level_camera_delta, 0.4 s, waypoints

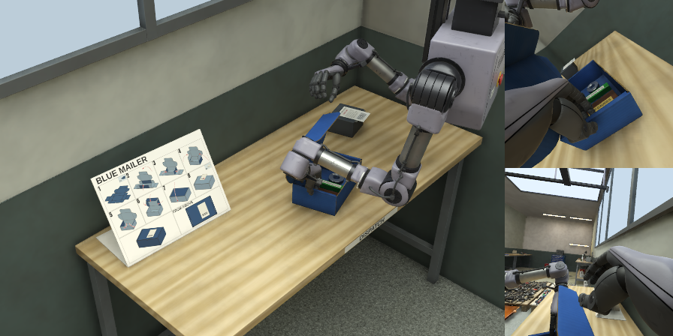R 246 1118 1996, -13 61 -78, -71 -61 -35, 26, tips 15 29 123, 22 69 125, 5 70 125, -13 71 122, -33 72 109. L 193 1367 1800, 6 99 13, -46 15 -88, 10, tips 15 -35 124, 22 -60 126, 5 -60 125, -12 -60 122, -31 -62 109. Base. Camera 1451, -1 58 82, 100 1 0

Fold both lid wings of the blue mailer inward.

R549519610482535471506t500494501i500502500m500500500r500500500l500500500 L491458423498468473522t500512500i501489499m500490500r499489500l498491500 B500500500
